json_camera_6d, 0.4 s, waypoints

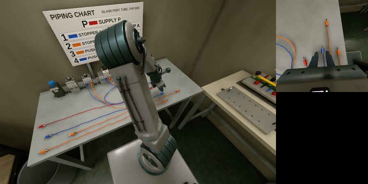R 166 -24 770, 38 46 80, 41 69 -60, 25. Base. Head -24 49. Camera 638, 0 -65 -76
{"arm": {"position": [0.166, -0.024, 0.770], "rotation": [0.827, -0.558, -0.072, 0.413, 0.689, -0.596], "gripper": 0.025}, "base": [0.000, 0.000, 0.000], "head": [-0.421, 0.859]}

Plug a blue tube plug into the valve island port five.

{"arm": {"position": [0.175, -0.014, 0.783], "rotation": [0.825, -0.560, -0.072, 0.415, 0.688, -0.596], "gripper": 0.024}, "base": [0.000, 0.000, 0.000], "head": [-0.421, 0.859]}
